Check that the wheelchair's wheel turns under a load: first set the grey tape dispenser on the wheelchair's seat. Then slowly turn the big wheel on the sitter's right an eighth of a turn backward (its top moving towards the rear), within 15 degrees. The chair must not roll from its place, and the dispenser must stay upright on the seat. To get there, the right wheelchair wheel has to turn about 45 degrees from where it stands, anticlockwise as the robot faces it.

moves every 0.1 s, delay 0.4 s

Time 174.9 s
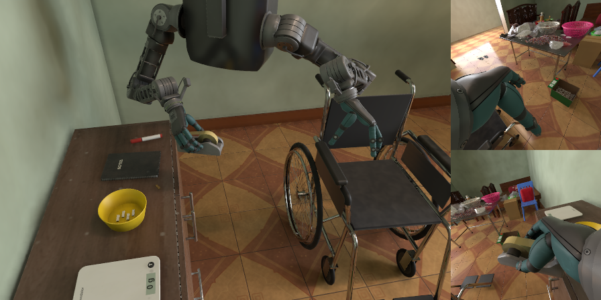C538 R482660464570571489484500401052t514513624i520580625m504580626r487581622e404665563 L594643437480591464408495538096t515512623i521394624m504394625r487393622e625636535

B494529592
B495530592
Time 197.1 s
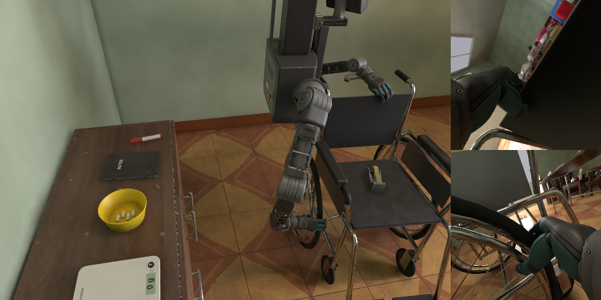C538 R607808506565548559575474439056t514510624i520585625m503577625r486586622e557711459 L689694593553578466490545589009t514470623i521449624m505444624r487437620e607700692

R497481506492500499500
R497481507493500499500
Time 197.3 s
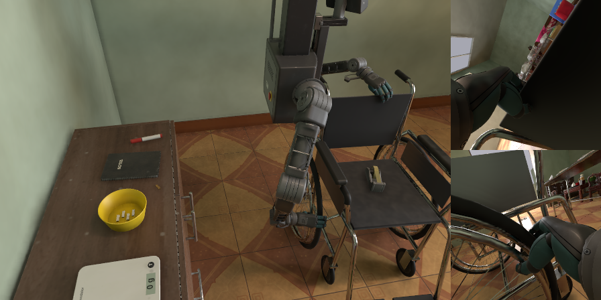C538 R607805507565551556574470440056t514510624i520585625m503577625r486586622e557709457 L689694593553578466490545589009t514470623i521449624m505444624r487437620e607700692

R497481507493500499500
R497482507492499499500
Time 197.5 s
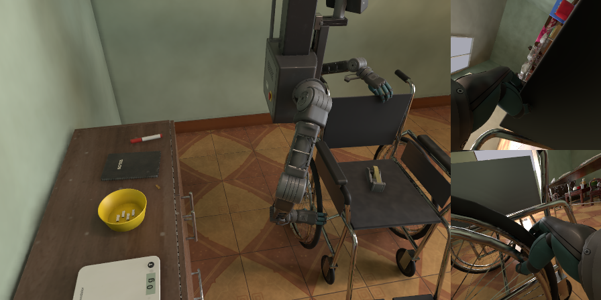C538 R607801508566554553574466442056t514510624i520585625m503577625r486586622e555707455 L689694593553578466490545589009t514470623i521449624m505444624r487437620e607700692

R497482508492499499500 L500501490
R497482509493500499500
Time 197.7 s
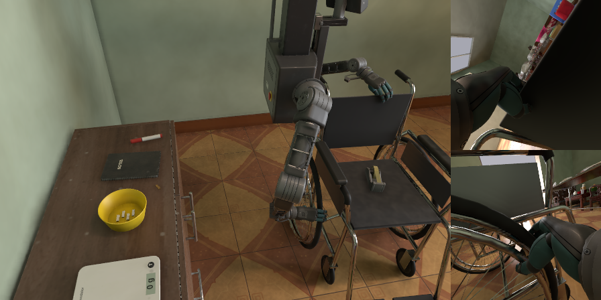C538 R607799509566556551574464444056t514510624i520585625m503577625r486586622e555706455 L689694593553578466490545589009t514470623i521449624m505444624r487437620e607700692

R497482509493500499500
R497483509492499499500t505537492i501483499m502486497r501493499 Lt506465485i499515492m500506497r500502500
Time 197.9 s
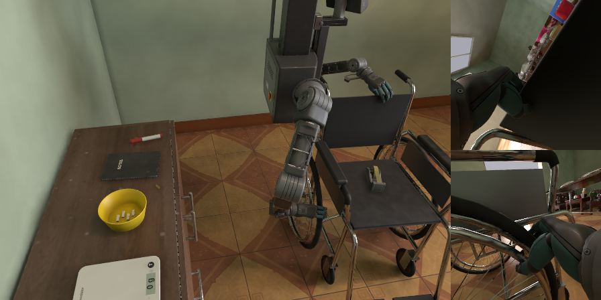C538 R607796511566557548574461445056t514510624i520585625m503577625r486586622e554705454 L689694593553578466490545589009t513470623i521449624m505444624r487437620e607700692

R497483510492499499500 L500501489
R496483511493500499500
